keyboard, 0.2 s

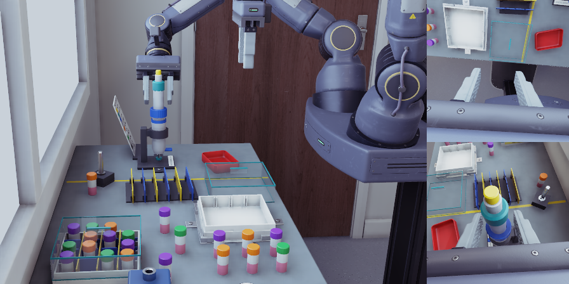R -128 353 1329, 6 65 -76, -100 0 -8, 46. L 73 213 1132, 0 100 0, -12 0 99, 50. Base. Camera 528, 1 33 94, 100 -3 0

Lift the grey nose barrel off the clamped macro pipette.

R> d1 x40
